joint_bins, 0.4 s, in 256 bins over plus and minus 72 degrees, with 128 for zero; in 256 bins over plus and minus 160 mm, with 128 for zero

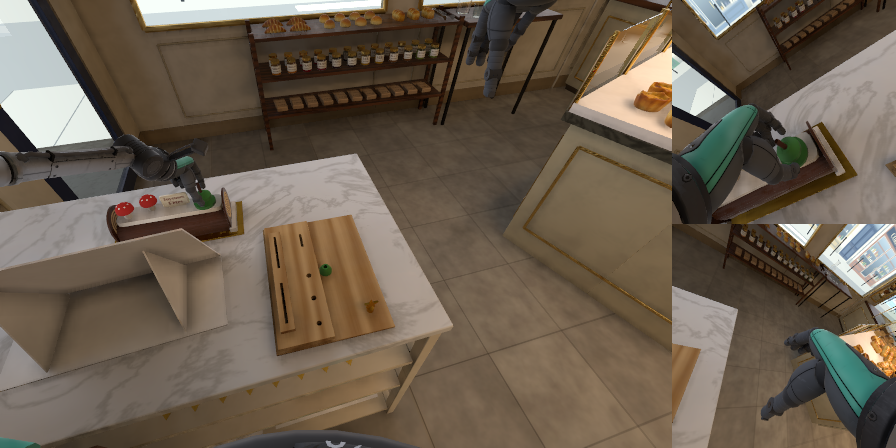R joints 94 38 -71 85 -116 85 -136, 589 -154 440, 0 0 -100, 100 0 0, 96, tips 15 -12 123, 21 106 124, 4 106 125, -13 107 122, -28 104 102. L joints 84 52 -116 63 76 -26 53, 615 416 113, 7 -14 -99, -93 -36 -1, 33, tips 15 -14 125, 15 -79 126, 6 -44 73, -9 -40 65, -22 -39 58. Torso joints 427. Base. Camera 81 9 626, 67 8 -74, 12 -99 0

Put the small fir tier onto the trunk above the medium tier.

128 128 128 128 128 128 128 255 128 128 128 128 128 128 128 128 128 128 128 128 128 128 128 137 132 125 136 128 123 129 85 128 127 128 128 129 128 128 128 128 128 128 128 128 128 128 128 128 128 128
